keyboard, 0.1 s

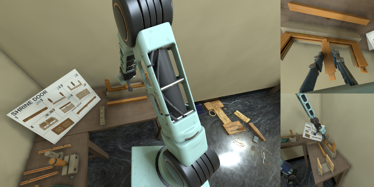R -113 617 572, -18 84 52, -82 16 -55, 29. Base. Camera 793, 0 80 60, 100 0 0

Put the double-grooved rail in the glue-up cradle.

> d1 w1 i2 e3 j2 x11
